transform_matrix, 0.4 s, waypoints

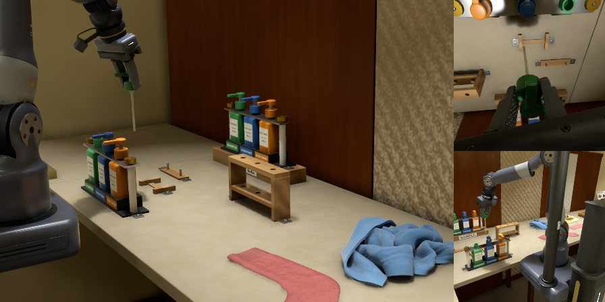R 425 255 291, 32 8 -94, -27 96 -1, 31. Base. Camera -243 -1394 549, 48 85 -24, 87 -50 -3
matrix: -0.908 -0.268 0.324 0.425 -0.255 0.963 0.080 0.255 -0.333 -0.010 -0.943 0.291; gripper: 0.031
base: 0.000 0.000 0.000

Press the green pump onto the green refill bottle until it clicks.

matrix: -0.909 -0.270 0.318 0.362 -0.256 0.963 0.086 0.338 -0.330 -0.004 -0.944 0.290; gripper: 0.000
